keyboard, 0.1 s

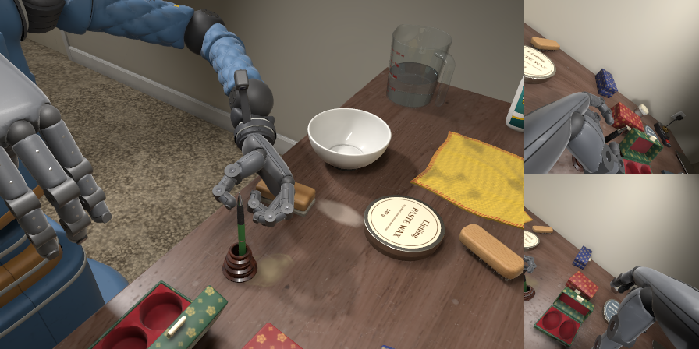R -189 252 286, 0 100 0, 79 0 -61, 96, tips 17 -13 122, 29 106 124, 6 107 125, -18 107 121. L -35 436 429, -52 22 -82, -85 -23 48, 18, tips 17 -23 108, 26 -70 109, 6 -44 75, -13 -40 66. Camera 539, -1 64 76, 100 2 0

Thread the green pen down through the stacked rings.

L> r2 w6 z5 thumb 0 6 0 index 1 -5 0
